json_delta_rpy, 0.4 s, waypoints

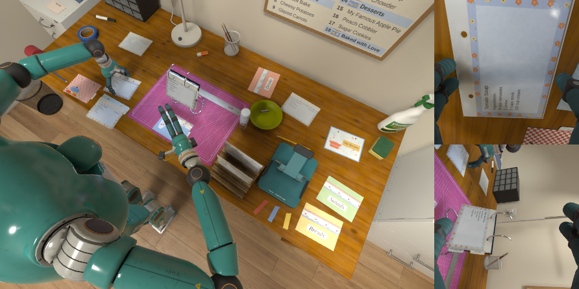R 394 -127 284, 44 88 -15, 17 8 98, 120, tips 0 -69 145, 12 68 146, -12 68 146. L 501 355 27, 0 0 -100, -98 -17 0, 109, tips 0 64 146, 12 -62 147, -12 -62 147. Base. Camera 218 -458 948, 28 20 -94, 55 -83 -1

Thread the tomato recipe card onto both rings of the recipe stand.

{"right": {"position": {"x": 0.0, "y": 0.0, "z": 0.2}, "grip": 0.96, "thumb": {"thumb_x": 0.0, "thumb_y": 0.1, "thumb_z": 0.1}, "index": {"index_x": 0.0, "index_y": -0.9, "index_z": 0.3}, "middle": {"middle_x": 0.0, "middle_y": 0.4, "middle_z": -0.1}}, "left": {"position": {"x": 0.7, "y": 0.0, "z": -15.3}, "rotation": {"roll": 0.0, "pitch": -0.1, "yaw": 0.1}, "grip": 0.87, "thumb": {"thumb_x": 0.0, "thumb_y": -0.1, "thumb_z": -0.1}, "index": {"index_x": 0.0, "index_y": -0.5, "index_z": -0.2}, "middle": {"middle_x": 0.0, "middle_y": -0.3, "middle_z": -0.1}}}
